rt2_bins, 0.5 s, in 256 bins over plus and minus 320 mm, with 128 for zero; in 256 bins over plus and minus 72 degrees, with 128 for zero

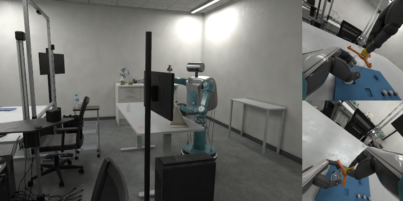R 490 -99 144, 1 3 -100, 92 -38 0, 0, tips 15 36 124, 16 57 125, 7 45 62. L 489 -98 58, 5 -94 -34, -100 -5 0, 27, tips 15 -26 124, 24 -67 125, 7 -68 125. Base. Camera 1636 2289 626, -37 -91 -17, -93 37 1

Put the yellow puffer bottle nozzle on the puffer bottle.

0 128 128 128 128 128 51 255 128 128 128 128 128 128 128 128 128 128 128 128 128 128 128 222 128 128 128 128 128 128 128 128 128 128 128 128
